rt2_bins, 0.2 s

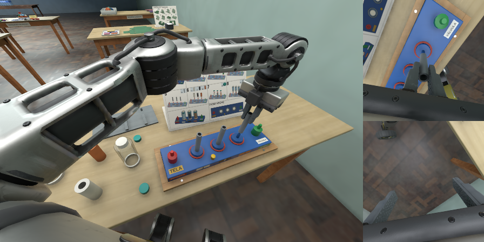R 330 -431 228, 1 0 -100, 100 9 1, 110. L 475 -121 162, 0 0 -100, -64 -77 0, 17. Base. Head 15 46. Camera 118 21 464, 67 18 -72, 26 -97 0

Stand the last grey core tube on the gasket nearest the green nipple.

0 128 128 128 128 128 128 0 128 128 128 128 128 128 232 128 128 128 128 128
